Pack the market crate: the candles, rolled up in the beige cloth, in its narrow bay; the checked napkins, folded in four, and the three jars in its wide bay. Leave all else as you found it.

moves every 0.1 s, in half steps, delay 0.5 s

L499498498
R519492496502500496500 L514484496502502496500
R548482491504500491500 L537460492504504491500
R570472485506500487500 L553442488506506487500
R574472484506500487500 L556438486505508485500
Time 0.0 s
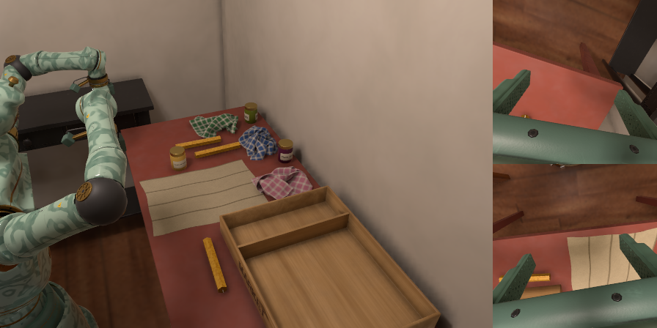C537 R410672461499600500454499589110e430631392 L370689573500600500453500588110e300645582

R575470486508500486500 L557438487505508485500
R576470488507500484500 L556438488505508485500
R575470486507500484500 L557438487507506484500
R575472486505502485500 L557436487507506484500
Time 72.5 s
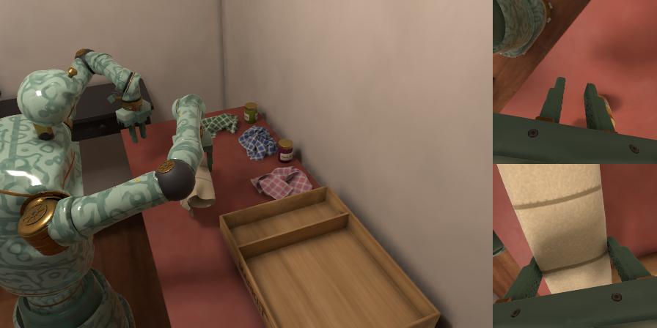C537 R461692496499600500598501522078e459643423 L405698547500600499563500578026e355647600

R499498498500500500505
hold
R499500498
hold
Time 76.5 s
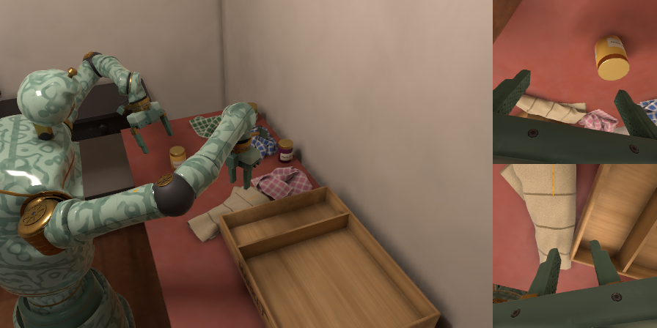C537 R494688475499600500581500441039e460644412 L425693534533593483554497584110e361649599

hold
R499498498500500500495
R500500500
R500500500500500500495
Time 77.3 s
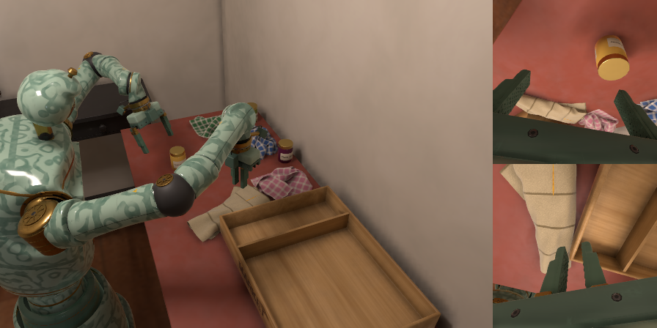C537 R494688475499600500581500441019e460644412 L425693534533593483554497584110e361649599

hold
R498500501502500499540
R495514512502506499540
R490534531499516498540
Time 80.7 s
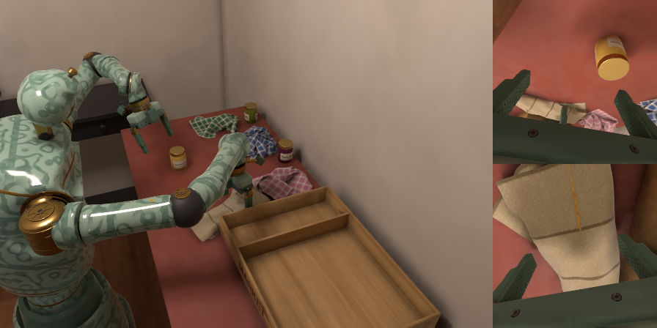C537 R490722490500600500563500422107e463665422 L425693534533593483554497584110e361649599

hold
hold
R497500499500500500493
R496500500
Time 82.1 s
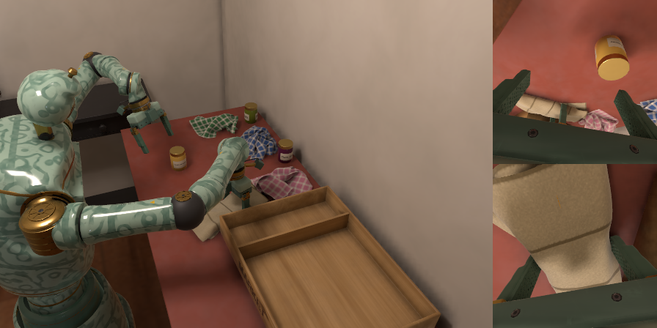C537 R490725490500600500563500422082e463666423 L425693534533593483554497584110e361649599

R497504499500500500493
R498504501
R500504500500500500493
R500504500
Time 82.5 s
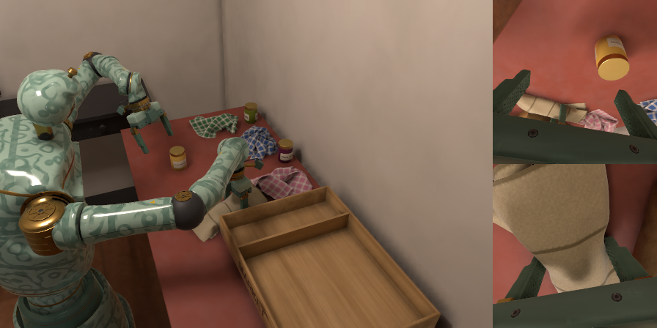C537 R490725491500600500563500422075e463666423 L425693534533593483554497584110e361649599

R500502500502500499493
hold
R500502500501500502493
hold
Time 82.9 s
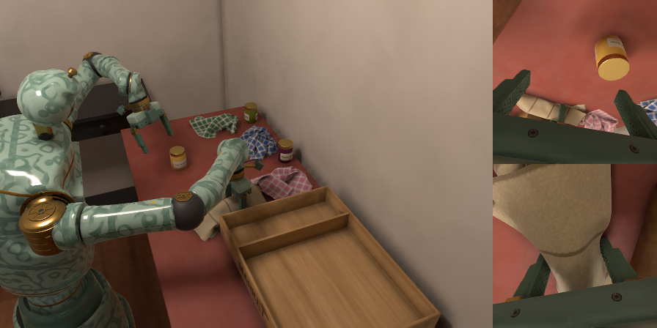C537 R490726490500600499563499422055e463667423 L425693534533593483554497584110e361649599

R498502501500500500500
hold
hold
R498498501
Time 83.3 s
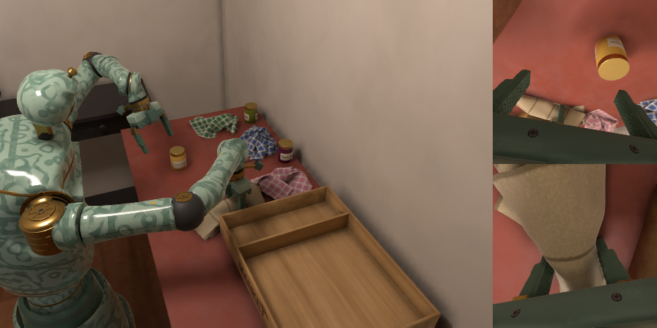C537 R490726490501600500563499422052e463667423 L425693534533593483554497584110e361649599

R497492502
R495488503
R496484505
R496482505
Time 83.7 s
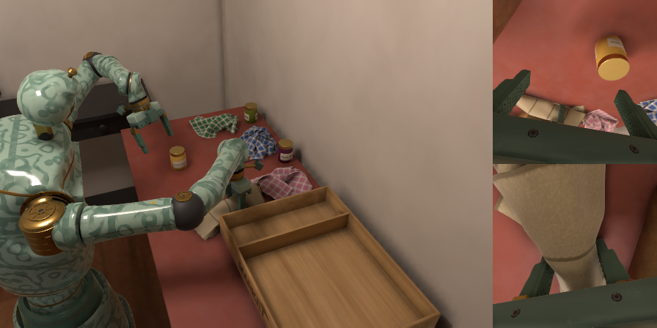C537 R490726490500600499563499422052e463667423 L425693534533593483554497584110e361649599

R495484503
R495484503
R495484503
R495482503
R495484503
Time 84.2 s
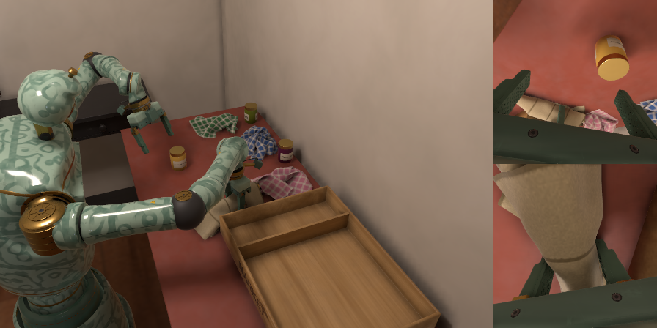C537 R489724491500600500563500422052e463666423 L425693534533593483554497584110e361649599

R497488502
hold
hold
hold
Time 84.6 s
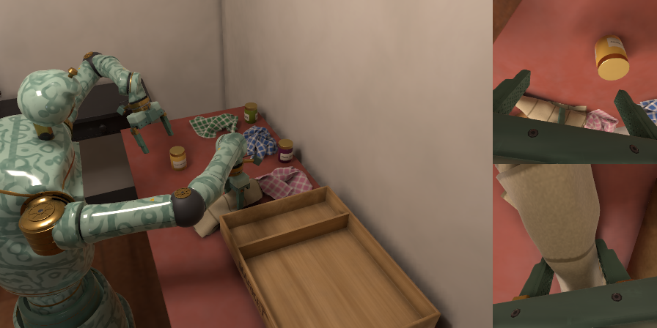C537 R488721492500600500563500422052e463664424 L425693534533593483554497584110e361649599

hold
R490492511500494500500 L499494519495506496500
R481488523500490500500 L502488538493512492500
R474484531500486500500 L501486550490516492500
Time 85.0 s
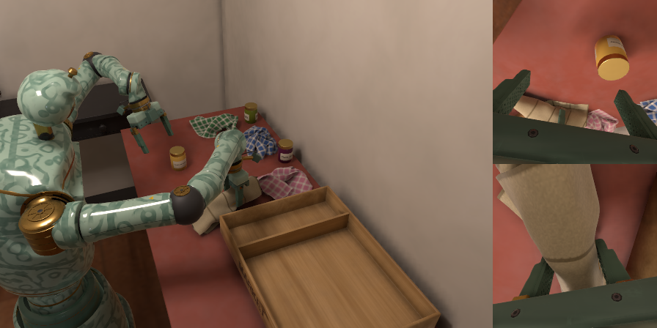C537 R488720493500600500563500422052e463663424 L425693534533593483554497584110e361649599

R473486530500486500500 L501484550490516492500
R477486528500486500500 L502484547489516490500
R475484529500486500500 L502484547491516489500
R475484529500488500500 L501486550492516491500
R475486529500488500500 L503486549490516492500
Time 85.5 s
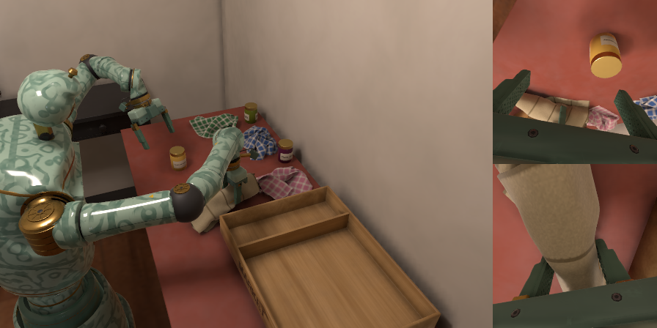C537 R486718496500600500566500425052e463663426 L426692539534591478559498581110e357652601

R477486528501486502500 L502486547490514492500
R477486528500484500500 L504486546492514491500
R479488524500480500500 L517498534493516492500
R482492517500476500500 L533510520491518493500
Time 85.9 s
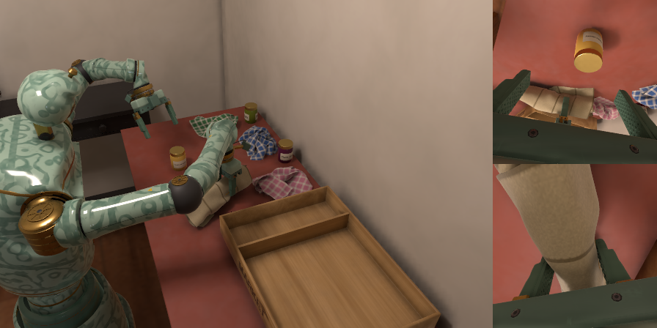C537 R480716502501600500574500433052e461660432 L426688551537586466569499572110e345659603

R486494515498474501500 L542518512491520496500
R485496514498474501500 L544516511493518495500
R485494514500474500500 L543516514493518495500
R485496514500474500500 L542516512491518493500
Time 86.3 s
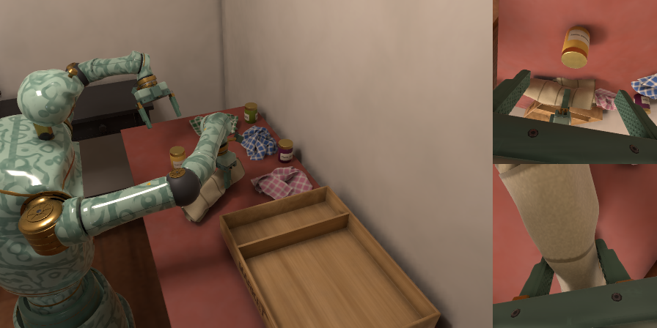C537 R475713508500600500582500442052e459659437 L428687560537581456577500564110e341662603

R486496515500472500500 L542516512491518493500e544504495
R486496515500472500500 L540516513494518494500
R485494514500474500500 L540514513494518494500
R485494511500474500500 L539516512493518495500
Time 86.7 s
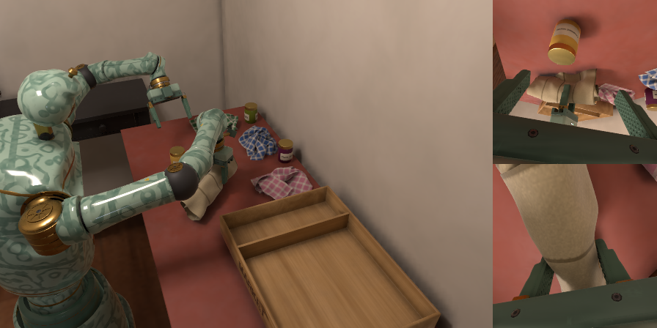C537 R473713511500600500590500456052e458658440 L436690562533578447584501554110e347663603

R491494508498472501500 L526518505493510495500
R495496503498472501500 L512518497493502495500
R495496499500472500500e502504499 L503518494491498496500
R495496499500472500500 L503518494491498496500
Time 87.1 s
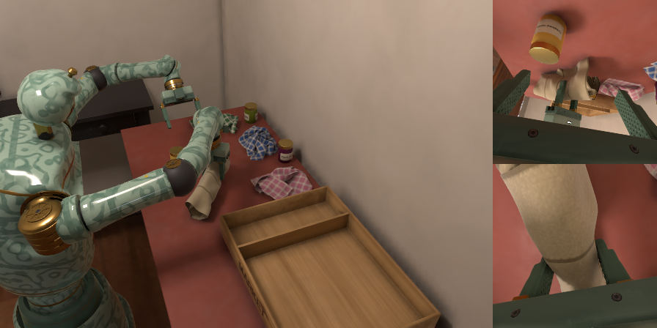C537 R470713514500600500597500475052e457657443 L445693565528573438591500542110e357664602

R496498498500472500500 L505518493491500496500
R496496498500470500500 L505518493491500496500
R496496498500470500500 L504518491491500496500
R496496498498472501500 L504516491491500496500
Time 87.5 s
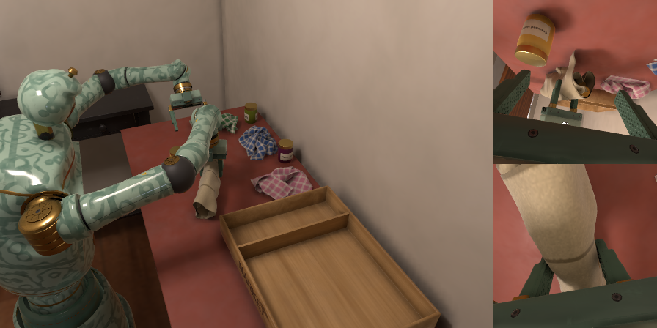C537 R468712516500600500600500497052e456657444 L450698566526568431593500536110e364668601

R496498498498472501500 L504518491491500496500
R497498499500474500500 L503518494493500495500
R499498498500482500500 L501510495e499518498
hold
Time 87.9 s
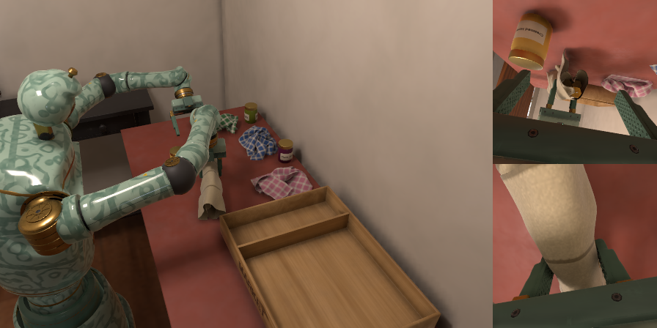C537 R468712515500600500598500519052e456656444 L451702564528562427593500536110e364672601

hold
hold
hold
hold
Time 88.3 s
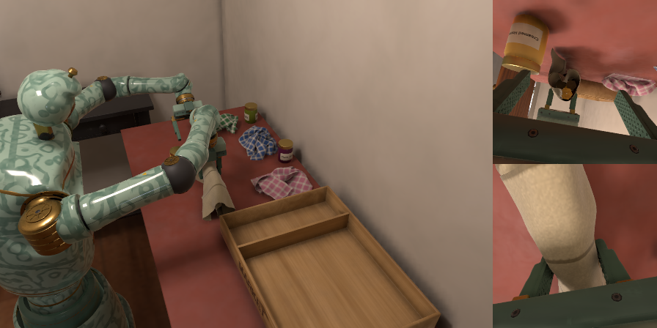C537 R468712515500600500594500535052e456656444 L452706563529558424593500536110e364675601

R497496499
hold
L496498498
hold
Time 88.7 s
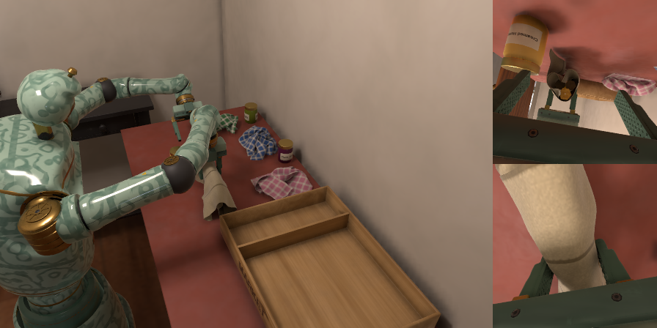C537 R468712515500600500593500536052e456656444 L452705563529558424593499536110e364676600

L499498498498500501500
hold
L499498498500500500500
hold
R488494495 L495492503503500501500
R465490492 L489480509506500503500
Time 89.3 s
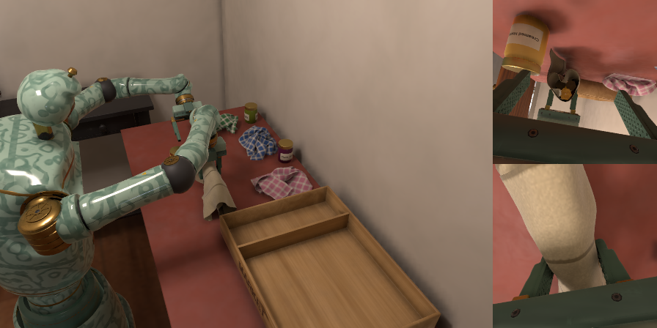C537 R468712515500600500593500536052e456656444 L452705563529557424593500536110e364676601

R446484487 L482470513511500503500
R439482487 L479464515512500505500
R439482487 L479464515512500505500
R441482486500500500500 L479466515512500505500
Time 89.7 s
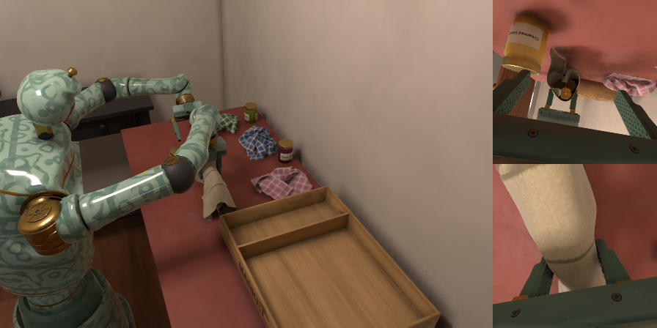C537 R467712515500600500593500536052e456655443 L452705563529558424593500536110e364675601

R443484485 L473472509509500504500
R445490486 L458484495506498503500
R450496485 L444494487503496501500
R452498486 L439498483500496500500
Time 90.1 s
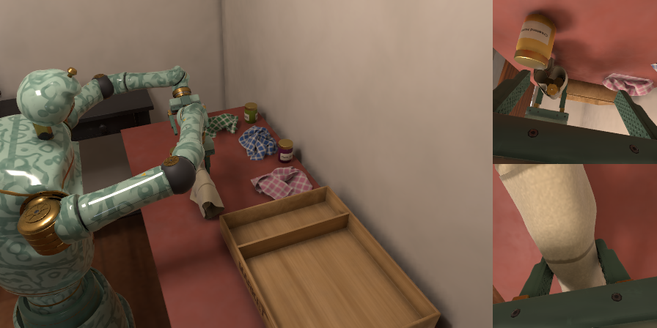C537 R457710513500600500593500536052e457654441 L449699566528564428593500536110e362672601

R452496486 L438498481500496500500
R452498486 L440500480501496502500
R452498486e501506502 L438500481501496502500
R454498485e503512501 L441500481500496500500
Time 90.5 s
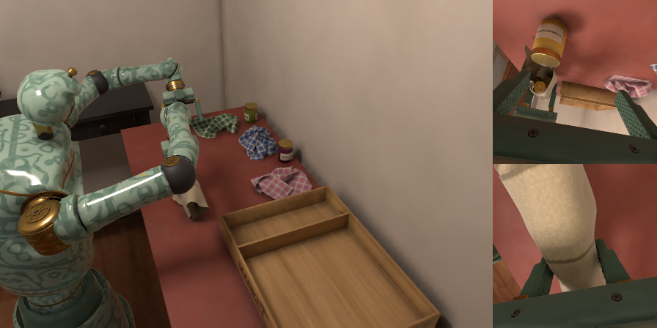C537 R446708510500600500593500536052e457652439 L442695566527569433593500537110e357669602

R451496484e501506502 L441500481500496500500
R451496484500500500500 L440498480500496500500
R461500488 L448502482
R478510494 L469512486496500500500
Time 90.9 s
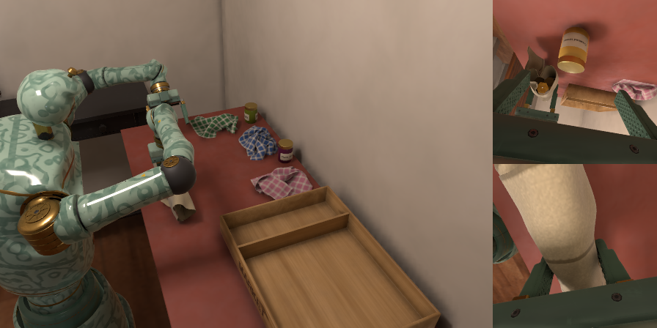C537 R435708507500600500593500536052e458652439 L428695562530569434591500541110e340669604

R495518499 L488520488495500499500
R500520500 L497522488494500497500
R499518498 L496522489494500497500
R499516498 L493520488494500497500
